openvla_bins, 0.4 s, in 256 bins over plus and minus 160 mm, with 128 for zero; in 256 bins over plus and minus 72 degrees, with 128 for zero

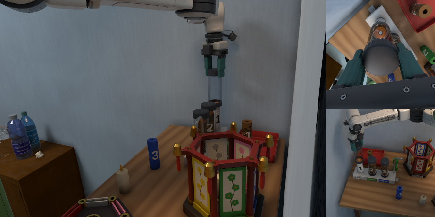R 207 -143 983, 8 94 32, 58 22 -79, 56. Base. Camera 490, -9 -94 -32

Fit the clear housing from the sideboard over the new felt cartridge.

132 178 145 128 128 128 124 128 128 128
